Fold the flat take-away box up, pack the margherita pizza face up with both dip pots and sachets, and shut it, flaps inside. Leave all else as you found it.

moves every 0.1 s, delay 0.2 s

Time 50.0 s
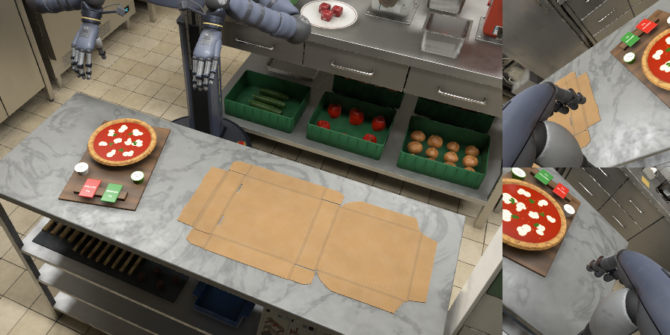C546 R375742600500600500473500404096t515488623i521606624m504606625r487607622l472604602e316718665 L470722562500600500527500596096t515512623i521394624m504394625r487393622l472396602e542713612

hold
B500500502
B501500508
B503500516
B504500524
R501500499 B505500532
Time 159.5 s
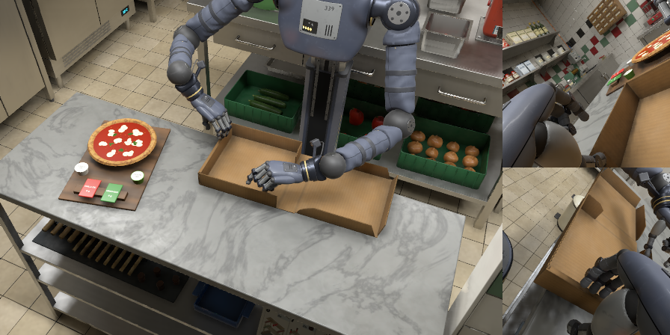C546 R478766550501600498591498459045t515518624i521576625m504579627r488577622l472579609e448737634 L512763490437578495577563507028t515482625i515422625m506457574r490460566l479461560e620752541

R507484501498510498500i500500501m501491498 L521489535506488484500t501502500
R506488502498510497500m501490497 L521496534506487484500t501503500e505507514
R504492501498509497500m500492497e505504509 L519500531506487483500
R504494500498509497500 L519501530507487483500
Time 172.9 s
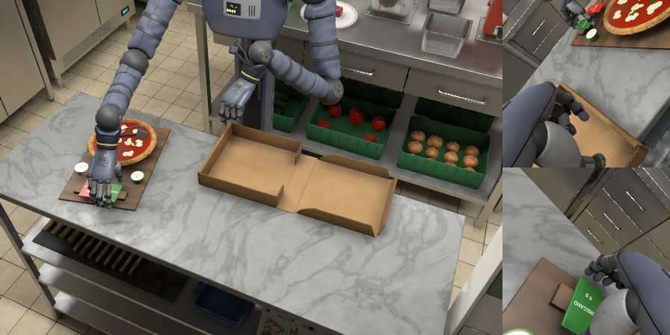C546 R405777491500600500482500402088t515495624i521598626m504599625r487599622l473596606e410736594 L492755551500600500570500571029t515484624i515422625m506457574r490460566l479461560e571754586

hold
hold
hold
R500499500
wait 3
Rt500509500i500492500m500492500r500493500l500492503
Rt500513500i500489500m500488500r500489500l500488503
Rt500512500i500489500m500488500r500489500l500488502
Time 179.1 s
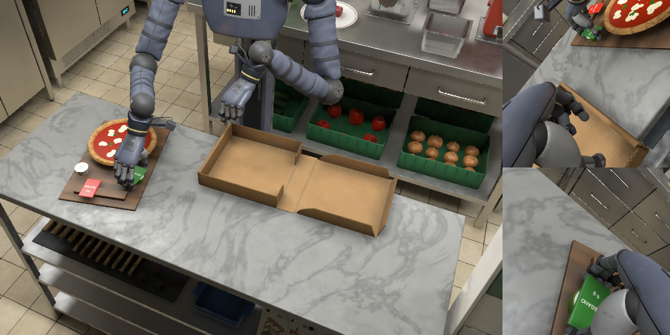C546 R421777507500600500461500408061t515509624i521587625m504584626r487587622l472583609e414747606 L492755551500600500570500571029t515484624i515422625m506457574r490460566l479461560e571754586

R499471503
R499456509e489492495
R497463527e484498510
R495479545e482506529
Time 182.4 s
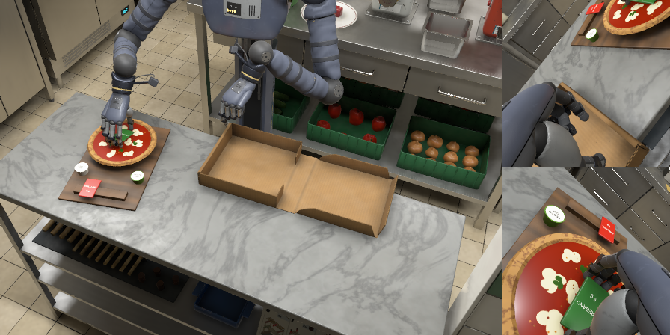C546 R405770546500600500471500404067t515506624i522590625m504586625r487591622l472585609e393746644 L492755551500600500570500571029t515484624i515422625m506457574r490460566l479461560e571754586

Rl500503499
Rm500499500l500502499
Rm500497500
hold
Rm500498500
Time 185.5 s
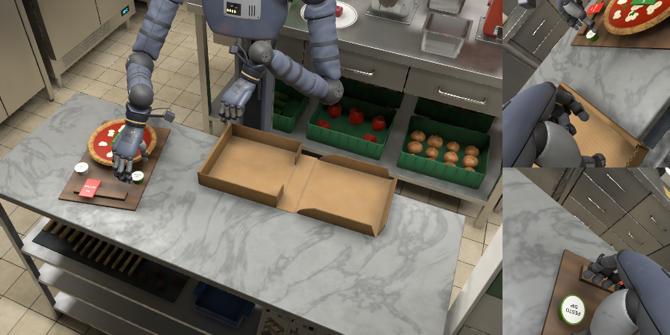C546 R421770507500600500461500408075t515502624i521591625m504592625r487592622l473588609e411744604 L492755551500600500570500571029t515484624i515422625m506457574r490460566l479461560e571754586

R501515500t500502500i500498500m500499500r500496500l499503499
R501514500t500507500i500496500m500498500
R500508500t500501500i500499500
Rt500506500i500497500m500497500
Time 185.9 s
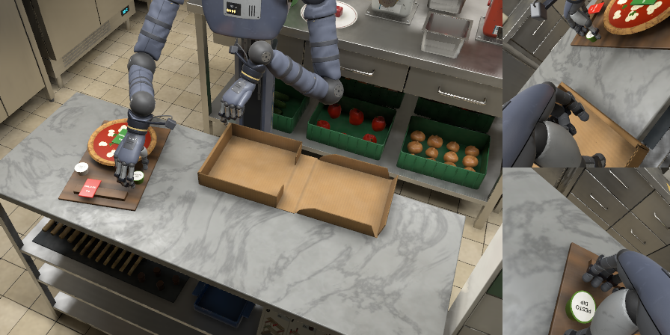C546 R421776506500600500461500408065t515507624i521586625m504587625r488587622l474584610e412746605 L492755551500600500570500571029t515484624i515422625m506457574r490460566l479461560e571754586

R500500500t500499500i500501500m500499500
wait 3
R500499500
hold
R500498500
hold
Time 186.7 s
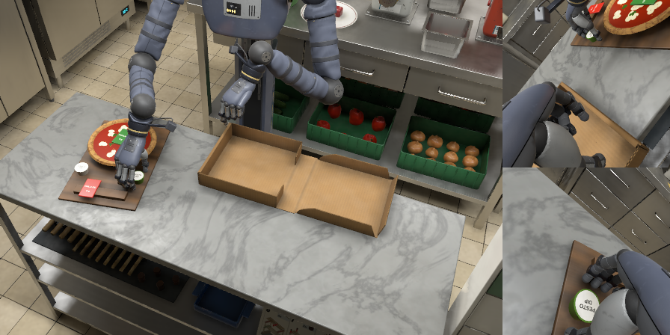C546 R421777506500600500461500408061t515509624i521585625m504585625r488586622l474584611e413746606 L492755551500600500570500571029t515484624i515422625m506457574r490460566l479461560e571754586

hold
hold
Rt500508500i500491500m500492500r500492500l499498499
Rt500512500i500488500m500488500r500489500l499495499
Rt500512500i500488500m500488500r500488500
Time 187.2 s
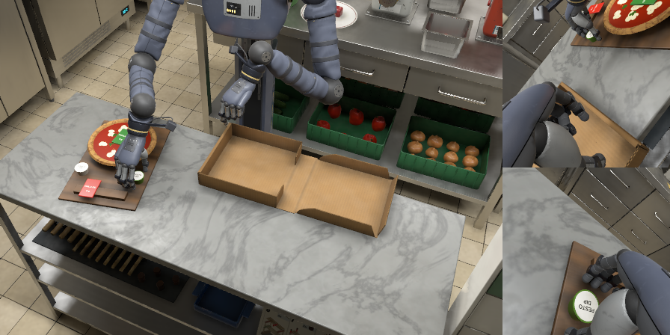C546 R421777506500600500461500408061t515509624i521585625m504585625r488586622l474584611e413746606 L492755551500600500570500571029t515484624i515422625m506457574r490460566l479461560e571754586

Rt500510500i500488500m500488500r500488500l499493499
Rt500510500i500490500m500489500r500488500l500491499
Rt500505500i500495500m500498500r500494500l500490500
Rt500502499i500500499r500495500l500492500
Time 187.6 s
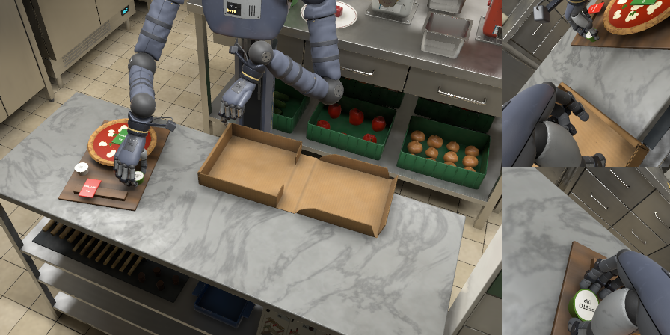C546 R421777506500600500461500408036t515521625i521571625m504572626r488573622l473578610e413746606 L492755551500600500570500571029t515484624i515422625m506457574r490460566l479461560e571754586

Rt500507498i500499499m500499498
R500499501i500498499
R500495501t501508499i500495500m500496499r500498500l500498500
R500481502m500495499
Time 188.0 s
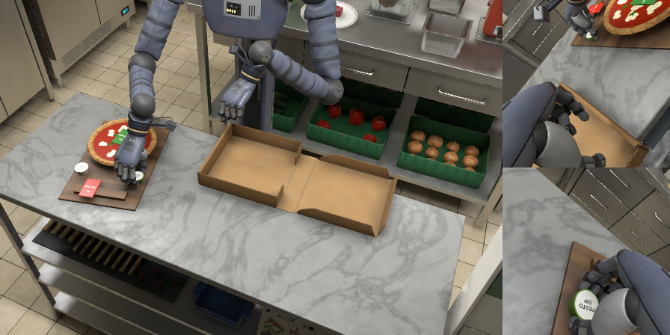C546 R421777506500600500461500408033t515522625i521569625m504571626r488565622l472567609e413746606 L492755551500600500570500571029t515484624i515422625m506457574r490460566l479461560e571754586

R500461505i500495499
R498458518m500496499e486493501
R495471537
R494486551
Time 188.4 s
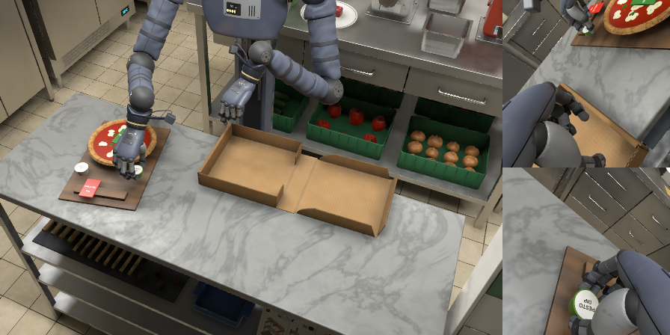C546 R421768508500600500461500408032t515522625i521568626m504570625r488563622l472566609e411745605 L492755551500600500570500571029t515484624i515422625m506457574r490460566l479461560e571754586

R493495557
R494506553
R495520543
R497525528
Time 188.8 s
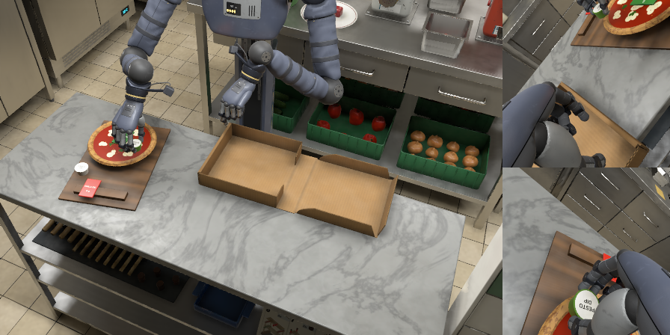C546 R419760527500600499461499408032t516522625i521568625m504570625r488563622l472565609e403747618 L492755551500600500571500571029t515484624i515422625m506457574r490460566l479461560e571754586

R499519513
R500510503
hold
hold
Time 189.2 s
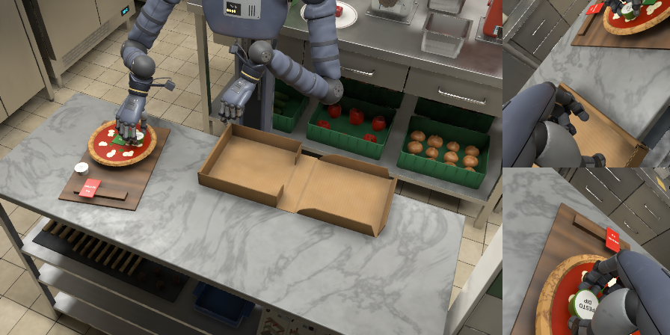C546 R417768541500600500461500408032t516522625i521568625m504570625r488563622l472565609e401750633 L492755551500600500570500571029t515484624i515422625m506457574r490460566l479461560e571754586

R500500500
hold
Rt500504499i500498500m500498500
R500499500t499500500i500499500m500499500
R500497500t500498500i500502500m500502500r500502500l500502500
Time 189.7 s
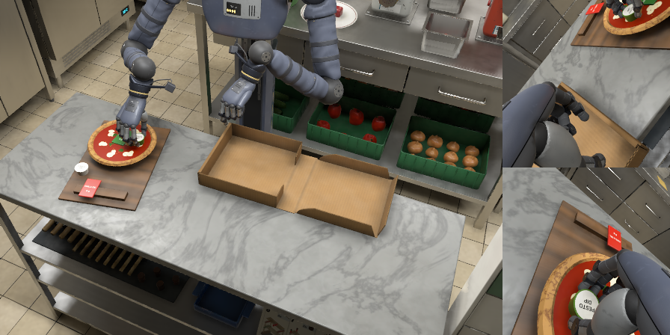C546 R417769540500600500461500408032t516522625i521568625m504570625r488563622l472565609e401750634 L492755551500600500570500571029t515484624i515422625m506457574r490460566l479461560e571754586

R500495500t500497500i500503500m500503500r500503500l500503500
R494487496t500497500i500504500m500504500r500505500l500505500
R485474490t500493500i500508500m500507500r500512500l500512500
R473473483t500489500i500514500m500512500r500519500l499520500
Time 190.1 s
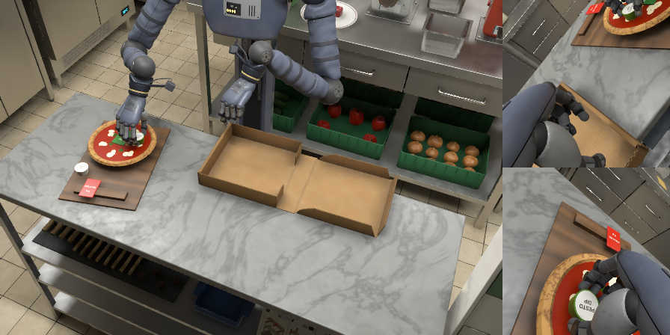C546 R417767540500600500461500408037t515519625i521571625m504572626r488565622l472568609e401750633 L492755551500600500570500571029t515484624i515422625m506457574r490460566l479461560e571754586

R462485476l500517500
R456496472r500510499
R454499471
R454499471
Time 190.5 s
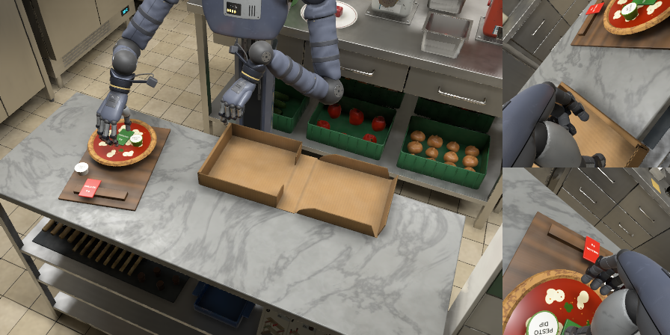C546 R404759532500600500461500408060t515509625i522584626m504584626r487583622l472588610e396745626 L492755551500600500570500571029t515484624i515422625m506457574r490460566l479461560e571754586

R454500471r500501500l500501500
R460509475
R470525481
R482528488
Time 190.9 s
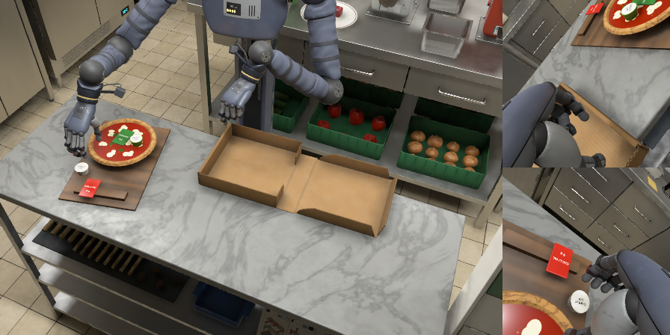C546 R383759519500600500461501408062t515508625i522585625m504585626r487586621l472589609e392739618 L492755551500600500570500571029t515484624i515422625m506457574r490460566l479461560e571754586

R493515495t500501500l500501499
hold
R502500501
Rl500502499
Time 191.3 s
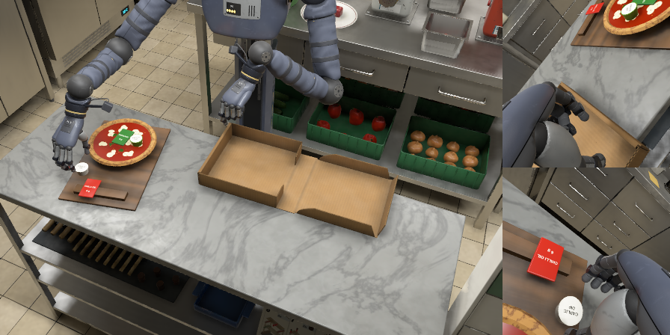C546 R376767515500600500461500408062t515508625i522585625m504585626r487586621l472588610e393737615 L492755551500600500570500571029t515484624i515422625m506457574r490460566l479461560e571754586

R501505500l500502499
R500515500l499503499
R501521500l499503499
R500522500l499503499
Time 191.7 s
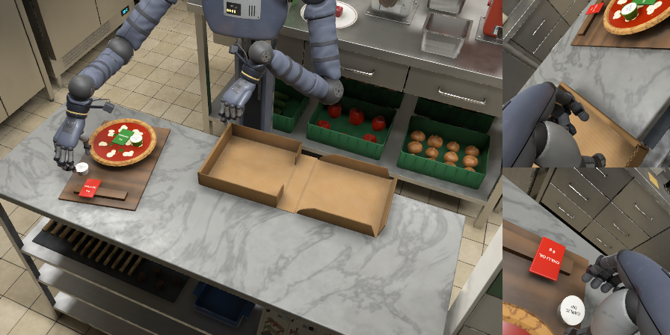C546 R377769515500600500461500408062t515508625i522585625m504585626r487586621l474585610e393738615 L492755551500600500570500571029t515484624i515422625m506457574r490460566l479461560e571754586

R500518501
R501509501t500499500
Rt501498500
hold
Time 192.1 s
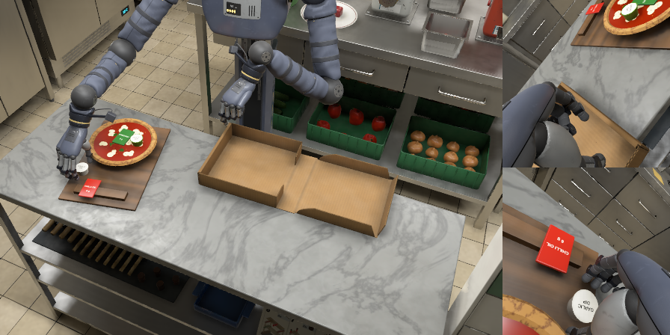C546 R376777515500600500461500408060t514510625i522585625m504585626r487586621l473585610e395740616 L492755551500600500570500571029t515484624i515422625m506457574r490460566l479461560e571754586

Rt502497500
hold
Rt501507500i499492500m500491500r500492500l499498499
Rt501511500i499488500m500488500r500488500l499494499
Rt500511500i500488500m500487500r500488500
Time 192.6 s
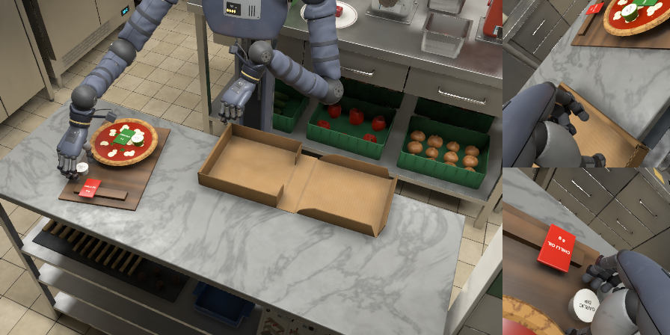C546 R377777515500600500461500408061t514508625i521585625m504585626r487586621l473585610e395740616 L492755551500600500570500571029t515484624i515422625m506457574r490460566l479461560e571754586

Rt500511500i500488500m500487500r500488500l500492499
Rt500510500m500494500r500489500l500490500
Rt500510500i500494500m500494500r500495500l500489500
Rt500501499i500499499m500497498r500494500l500490500
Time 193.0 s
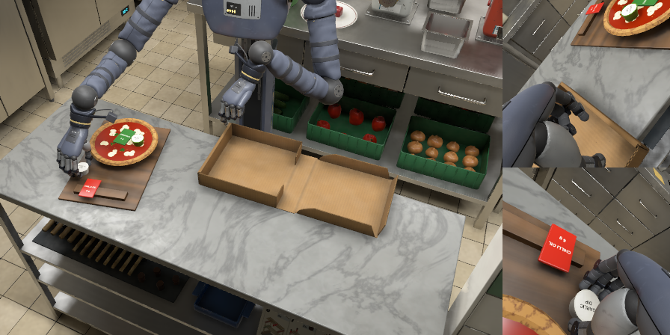C546 R377777515500600500461500408034t515521625i521570626m504570626r487571622l473576609e395740616 L492755551500600500570500571029t515484624i515422625m506457574r490460566l479461560e571754586

Rt500505498i500497499m500495498
R500498500t500506498
R500495500t500509498i500496499m500495499r500497500l500498500
R501480502
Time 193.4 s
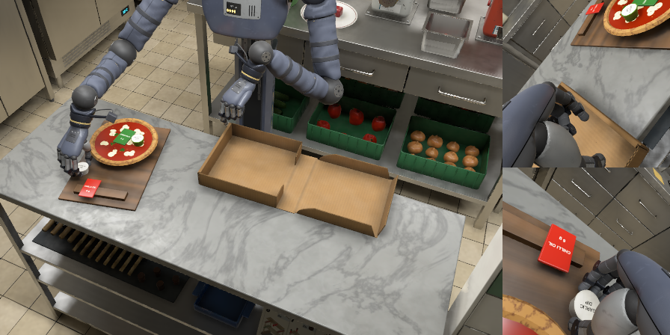C546 R377777515500600500461500408032t515521625i521567625m504569626r487563622l472565609e395740616 L492755551500600500570500571029t515484624i515422625m506457574r490460566l479461560e571754586

R502459506m501495499
R507456520t500505499i500498500
R516472540
R521488554t500507499e487506546
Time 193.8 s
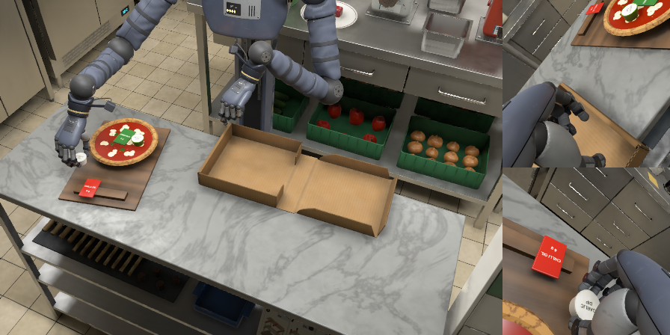C546 R378765517500600499461499408031t515522624i521567625m504569626r487561622l472563609e393739616 L492755551500600500570500571029t515484624i515422625m506457574r490460566l479461560e571754586

R522496558
R521507554t500508499
R519520545i500497500
R513524530
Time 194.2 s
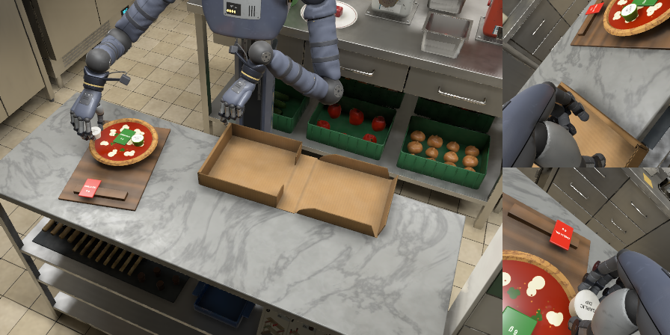C546 R387760540499600499461499408031t515521624i521567625m504568626r487561622l472563609e388740634 L492755551500600500571500571029t515484624i515422625m506457574r490460566l479461560e571754586

R505519513i500497499
R501511503
Rt500506499i499499499
R500501500
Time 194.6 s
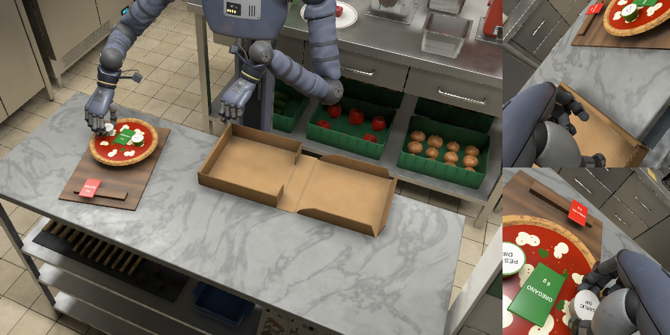C546 R391768550500600500461500408031t515521624i521567625m504568626r487561622l472563609e389743649 L492755551500600500570500571029t515484624i515422625m506457574r490460566l479461560e571754586

hold
Ri500498500
Rt500503500i500499500m500498499
R500499500t499500500i501500500m500499500
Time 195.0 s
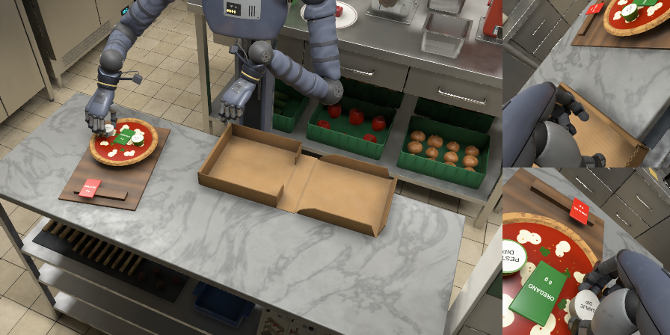C546 R391769550500600500461500408031t515521624i521567625m504568626r487561622l472563609e390743650 L492755551500600500570500571029t515484624i515422625m506457574r490460566l479461560e571754586

R500497500t500499500i500502500m500502500r500502500l500502500
R500495500t500498500i500503500m500503500r500503500l500503500
R500486492t500496500i499504500m500504500r500505500l500505500
R499473478500498500500t500493500i500509500m500509500r500512500l501510500
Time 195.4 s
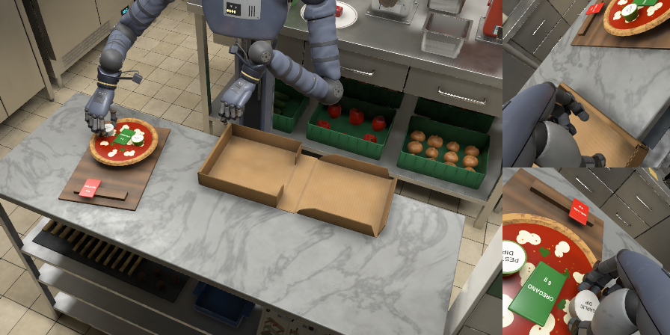C546 R391768550500600500461500408034t515520625i521568625m504570626r487562622l472564609e390743649 L492755551500600500570500571029t515484624i515422625m506457574r490460566l479461560e571754586

R498474462500495500500t500486500i500516500m500514499r500519500l498523500
R498486449500494500500t500480500i500522500m500518500r500526500l498526498
R498496441500494500500t500482500i500518500m500520499r500520501l500522495
R498499439500493500500i500513499r500516499l501511495
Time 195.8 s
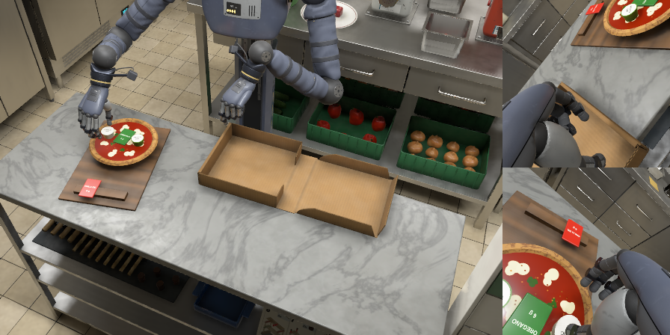C546 R390759538500600500466500406056t515510625i521581626m504582626r487577622l472582611e388741638 L492755551500600500570500571029t515484624i515422625m506457574r490460566l479461560e571754586

R498499440499493500500i500506500r500509499
R498500440499493500500i500503500
R499509446499494500500
R499525458499495500500
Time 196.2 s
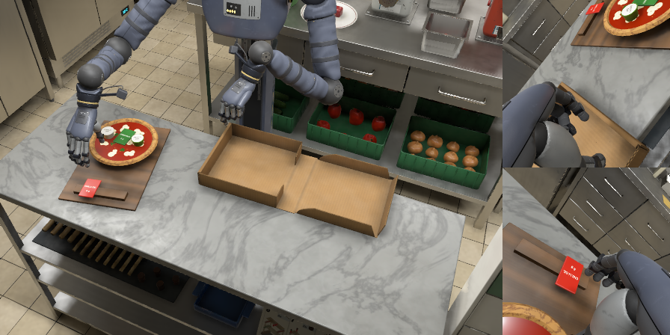C546 R389758511500600501475501403088t515495625i521598625m504598625r487597621l473595607e392736613 L492755551500600500570500571029t515484624i515422625m506457574r490460566l479461560e571754586

R499529474499497501500
R500516490
R500504499
R500501501499500500500
